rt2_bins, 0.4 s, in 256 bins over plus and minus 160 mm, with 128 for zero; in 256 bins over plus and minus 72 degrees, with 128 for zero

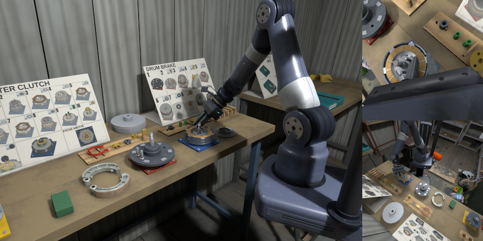R 475 -165 58, 56 36 -75, 57 -82 3, 22. Base. Camera 118 814 517, 37 -84 -39, -91 -41 1

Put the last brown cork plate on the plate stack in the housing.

0 128 127 127 128 128 128 170 128 128 128
